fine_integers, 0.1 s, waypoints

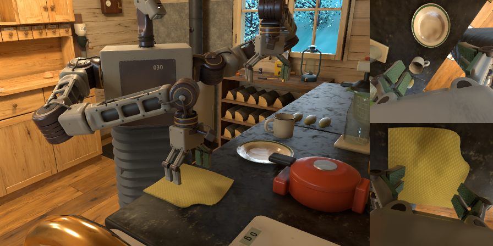R 519 100 947, 2 2 -100, 64 -77 0, 111. L 290 399 1151, 0 0 -100, 0 -100 0, 112. Camera 1309 7 1383, -94 10 -34, 12 99 -3
51934,9992,94656,-29405,-10658,-442,11096,28973,39928,115089,31404,9,-27,11199

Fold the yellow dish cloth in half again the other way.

51662,10094,93858,-28869,-12136,-81,11098,29058,39868,115005,31411,7,-13,11200
